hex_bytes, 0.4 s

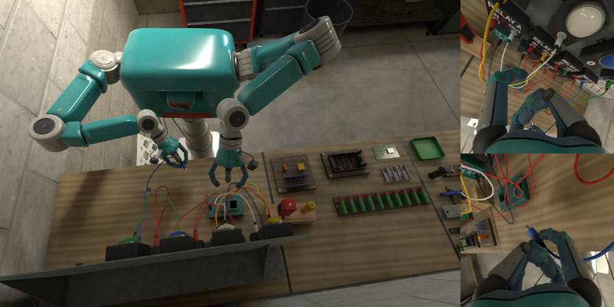R -180 864 354, 45 80 -40, -37 58 73, 0, tips 0 22 80, 12 0 124, 0 -7 98, -10 0 122. L 0 669 209, -5 80 -60, -7 -60 -79, 0, tips 0 -22 80, 30 0 124, 0 8 99, -30 0 123. Base. Camera 1860, 1 91 42, 100 -1 0

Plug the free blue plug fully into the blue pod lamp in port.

8115F96C98849A3AC8FFF800800800800800800800800800800800800800800800800800800FFF800800800800800800800800800800800800800800800
